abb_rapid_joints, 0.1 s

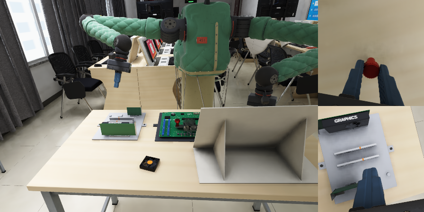R joints 44 101 -51 137 -113 74 50, 516 -550 1010, 32 -23 -92, -14 -97 19, 0. L joints 84 43 -100 116 -102 78 -141, 669 120 855, 3 -1 -100, -58 -82 -1, 23. Torso joints 673. Base. Camera 1452 -335 1325, -90 -1 -43, 2 100 -5
T_ROB_R: MoveAbsJ [43.6,101.2,-50.6,137.0,-112.8,73.9,50.1], vmax, fine, tool0;
T_ROB_R: g_MoveTo 0.0;
T_ROB_L: MoveAbsJ [83.9,42.9,-100.5,115.8,-102.4,77.6,-140.6], vmax, fine, tool0;
T_ROB_L: g_MoveTo 23.3;
Set_torso [672.8];
Set_base [0.0,0.0,0.0];

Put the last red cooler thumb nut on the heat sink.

T_ROB_R: g_MoveTo 0.1;
T_ROB_L: MoveAbsJ [84.6,41.4,-99.1,118.9,-107.9,76.6,-132.6], vmax, fine, tool0;
T_ROB_L: g_MoveTo 0.0;
